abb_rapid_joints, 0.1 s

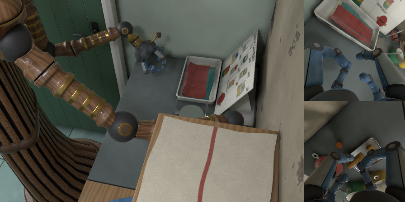R joints 43 47 -59 51 40 -84 -162, 748 -481 854, -5 2 -100, -94 32 5, 20, tips 0 -15 176, 34 0 132, 0 24 180, -34 0 132. L joints -30 -5 27 107 27 -68 138, 651 114 906, 52 -42 -74, 53 -52 67, 27, tips 0 20 172, 34 0 132, 0 -27 179, -34 0 132. Torso joints 541. Base. Camera 323 -1169 2155, 13 65 -75, 96 -27 -6
T_ROB_R: MoveAbsJ [43.3,47.0,-59.1,50.8,40.1,-84.4,-162.3], vmax, fine, tool0;
T_ROB_R: g_MoveTo 19.9;
T_ROB_R: Set_thumb [0.0,-15.0,176.3];
T_ROB_R: Set_index [33.9,0.2,131.9];
T_ROB_R: Set_middle [-0.1,24.4,179.8];
T_ROB_R: Set_ring [-34.2,-0.1,132.5];
T_ROB_L: MoveAbsJ [-30.1,-5.0,27.1,106.8,27.1,-67.6,138.0], vmax, fine, tool0;
T_ROB_L: g_MoveTo 27.5;
T_ROB_L: Set_thumb [0.0,20.0,172.2];
T_ROB_L: Set_index [34.3,-0.1,131.8];
T_ROB_L: Set_middle [0.0,-27.0,179.2];
T_ROB_L: Set_ring [-34.2,0.0,131.8];
Set_torso [540.5];
Set_base [0.0,0.0,0.0];

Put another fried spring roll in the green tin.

T_ROB_R: MoveAbsJ [43.8,47.0,-59.1,52.2,40.2,-85.7,-161.9], vmax, fine, tool0;
T_ROB_R: g_MoveTo 16.7;
T_ROB_R: Set_thumb [0.0,-13.9,175.8];
T_ROB_R: Set_index [34.0,0.2,131.8];
T_ROB_R: Set_middle [-0.1,21.5,178.7];
T_ROB_R: Set_ring [-34.3,-0.2,132.4];
T_ROB_L: MoveAbsJ [-30.1,-4.9,27.1,106.7,27.1,-67.6,138.0], vmax, fine, tool0;
T_ROB_L: Set_thumb [0.0,20.0,171.3];
T_ROB_L: Set_index [34.4,-0.1,131.8];
T_ROB_L: Set_middle [0.2,-27.0,179.7];
T_ROB_L: Set_ring [-34.6,0.0,132.5];
Set_base [-0.1,-0.1,0.0];
